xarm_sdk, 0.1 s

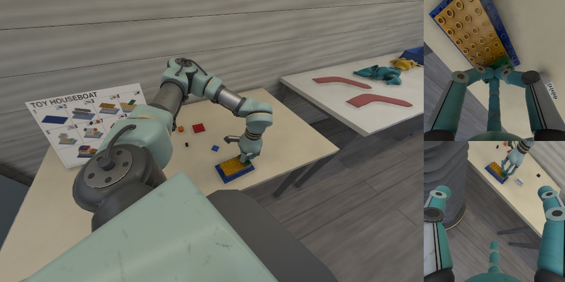R 385 -188 275, -4 83 -56, 100 3 -2, 142, tips 0 -82 147, 71 41 147, -71 41 147. L 423 226 56, 1 2 -100, 26 96 2, 1, tips 0 9 143, 8 -4 143, -7 -4 143. Base. Camera 77 58 575, 44 49 -75, 75 -67 0
right.set_servo_cartesian([385.0, -188.3, 274.8, -177.6, -55.6, 89.7])
right.set_gripper_position(850)
right.move_thumb(0.0, -81.8, 146.7)
right.move_index(70.7, 40.8, 146.7)
right.move_middle(-70.7, 40.8, 146.7)
left.set_servo_cartesian([423.1, 225.9, 56.1, 178.9, 0.3, 164.8])
left.set_gripper_position(8)
left.move_thumb(0.0, 9.2, 143.3)
left.move_index(7.6, -4.0, 142.6)
left.move_middle(-7.1, -4.3, 142.9)
base.move(0.0, 0.0, 0.0)

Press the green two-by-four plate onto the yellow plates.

right.set_servo_cartesian([385.0, -188.3, 274.7, -177.6, -55.6, 89.7])
left.set_servo_cartesian([422.2, 225.5, 45.2, 179.0, 0.2, 164.8])
left.set_gripper_position(31)
left.move_thumb(0.0, 10.2, 144.3)
left.move_index(7.6, -4.0, 143.6)
left.move_middle(-7.1, -4.3, 143.9)
base.move(-0.2, 0.0, 0.0)
